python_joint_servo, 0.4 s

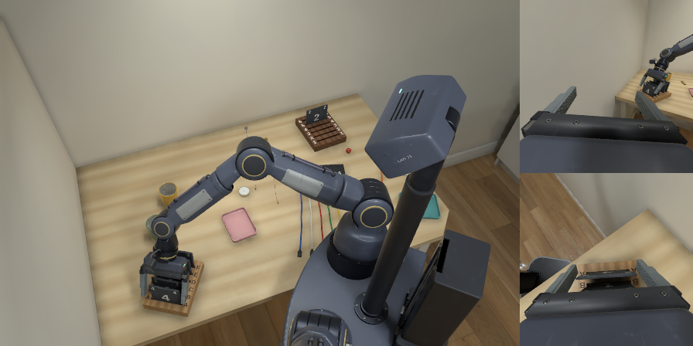R joints -22 74 6 63 13 46 92, 521 177 78, -13 54 -83, 97 23 0, 110. L joints 102 19 0 115 70 99 14, 211 502 279, 98 -19 -7, -20 -97 -16, 110. Torso joints 542. Base. Camera 4 587 1320, 28 -58 -76, -91 -42 -1
right.servo_j([-0.379, 1.291, 0.101, 1.097, 0.221, 0.801, 1.611])
right.gripper.move(0.110)
left.servo_j([1.782, 0.333, 0.004, 2.010, 1.216, 1.733, 0.241])
left.gripper.move(0.110)
torso.move(0.542)
base.move(0.000, 0.000, 0.000)

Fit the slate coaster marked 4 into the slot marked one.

right.servo_j([-0.384, 1.287, 0.097, 1.106, 0.219, 0.791, 1.614])
right.gripper.move(0.079)
